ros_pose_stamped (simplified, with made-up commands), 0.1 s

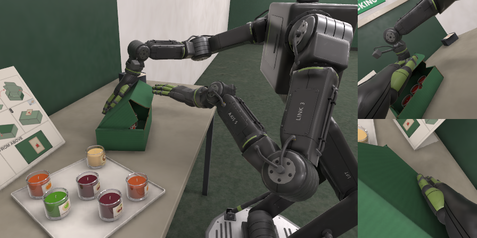R 579 -39 866, -32 -3 -95, 92 22 -32, 30, tips 56 103 74, 27 143 97, 5 153 102, -18 145 98, -40 123 85. L 397 39 905, 42 -33 -85, -68 51 -53, 29, tips 55 -104 75, 27 -141 100, 4 -153 102, -18 -145 97, -40 -123 85. Base. Camera 293 870 1257, 10 -90 -42, -99 -12 2
right_pose: {position: {x: 0.5794, y: -0.0394, z: 0.8662}, orientation: {x: -0.616, y: -0.771, z: 0.113, w: 0.115}}
right_gripper: {position: 0.0297}
right_thumb: {thumb_x: 0.0561, thumb_y: 0.1032, thumb_z: 0.0744}
right_index: {index_x: 0.0273, index_y: 0.1429, index_z: 0.0973}
right_middle: {middle_x: 0.0046, middle_y: 0.1530, middle_z: 0.1017}
right_ring: {ring_x: -0.0176, ring_y: 0.1450, ring_z: 0.0977}
right_little: {little_x: -0.0398, little_y: 0.1230, little_z: 0.0848}
left_pose: {position: {x: 0.3975, y: 0.0386, z: 0.9055}, orientation: {x: -0.427, y: 0.861, z: -0.250, w: 0.118}}
left_gripper: {position: 0.0286}
left_thumb: {thumb_x: 0.0552, thumb_y: -0.1038, thumb_z: 0.0746}
left_index: {index_x: 0.0265, index_y: -0.1414, index_z: 0.0997}
left_middle: {middle_x: 0.0044, middle_y: -0.1533, middle_z: 0.1021}
left_ring: {ring_x: -0.0177, ring_y: -0.1449, ring_z: 0.0974}
left_little: {little_x: -0.0401, little_y: -0.1231, little_z: 0.0853}
base: {forward: 0.0000, left: 0.0000, turn_left: 0.000}

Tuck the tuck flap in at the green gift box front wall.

right_pose: {position: {x: 0.5755, y: -0.0365, z: 0.8651}, orientation: {x: -0.613, y: -0.773, z: 0.118, w: 0.114}}
right_gripper: {position: 0.0298}
right_thumb: {thumb_x: 0.0543, thumb_y: 0.1028, thumb_z: 0.0763}
right_index: {index_x: 0.0267, index_y: 0.1432, index_z: 0.0973}
right_middle: {middle_x: 0.0046, middle_y: 0.1524, middle_z: 0.1024}
right_ring: {ring_x: -0.0176, ring_y: 0.1449, ring_z: 0.0977}
right_little: {little_x: -0.0398, little_y: 0.1222, little_z: 0.0852}
left_pose: {position: {x: 0.4139, y: 0.0356, z: 0.8887}, orientation: {x: -0.434, y: 0.853, z: -0.260, w: 0.128}}
left_gripper: {position: 0.0287}
left_thumb: {thumb_x: 0.0554, thumb_y: -0.1037, thumb_z: 0.0747}
left_index: {index_x: 0.0268, index_y: -0.1439, index_z: 0.0960}
left_middle: {middle_x: 0.0044, middle_y: -0.1536, middle_z: 0.1017}
left_ring: {ring_x: -0.0176, ring_y: -0.1450, ring_z: 0.0978}
left_little: {little_x: -0.0402, little_y: -0.1230, little_z: 0.0854}
